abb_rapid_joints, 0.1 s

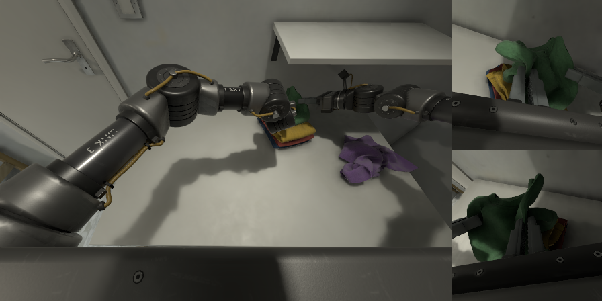R joints 93 56 -118 84 -3 22 -80, 686 -321 143, 56 69 -47, 66 -71 -25, 6. L joints 89 -19 -103 67 -48 -54 -17, 649 -206 150, 85 -25 -46, -13 -96 26, 7. Torso joints 669. Base. Head 0 54. Camera 123 0 574, 58 0 -81, 0 -100 0
T_ROB_R: MoveAbsJ [93.2,56.1,-118.0,83.7,-3.1,22.0,-80.2], vmax, fine, tool0;
T_ROB_R: g_MoveTo 6.4;
T_ROB_L: MoveAbsJ [88.6,-18.9,-102.7,67.2,-48.2,-54.0,-17.1], vmax, fine, tool0;
T_ROB_L: g_MoveTo 6.6;
Set_torso [668.6];
Set_base [0.0,0.0,0.0];
Set_head [0.0,54.5];

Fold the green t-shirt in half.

T_ROB_R: MoveAbsJ [94.4,57.0,-118.8,85.7,-5.9,21.1,-79.5], vmax, fine, tool0;
T_ROB_R: g_MoveTo 5.9;
T_ROB_L: MoveAbsJ [87.4,-19.4,-100.0,66.8,-51.3,-53.3,-15.9], vmax, fine, tool0;
T_ROB_L: g_MoveTo 7.7;
Set_head [-0.1,54.4];
